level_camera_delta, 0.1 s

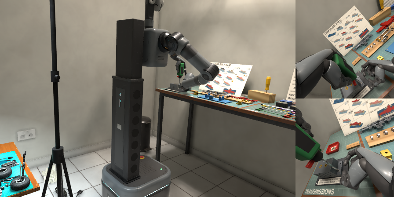R 308 291 1883, -57 47 68, 82 27 50, 6, tips 17 30 108, 25 62 109, 6 44 74, -13 40 67. L 294 150 1912, 6 100 1, -86 6 -51, 36, tips 16 -18 123, 26 -70 124, 6 -70 125, -16 -87 121. Base. Camera 1135, 1 21 98, 100 -5 0

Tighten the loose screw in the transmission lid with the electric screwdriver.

R500500500500500500501t500499500i500500500m500500500r500500501 L500496499500500500485t506463488i498523492m500515494r500500500 B500500500
